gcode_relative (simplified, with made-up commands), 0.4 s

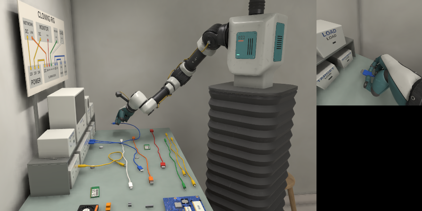R 265 -648 68, 42 -29 -86, -54 -84 2, 4, tips 18 33 107, 18 59 109, 6 45 62, -10 43 56, -22 42 51. Base. Camera 1097 470 470, -71 -67 -21, -69 73 0

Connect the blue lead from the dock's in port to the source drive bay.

G91 G1 X14.6 Y-48.0 Z-23.3 A-0.1 B0.1 C-5.3 S0.0
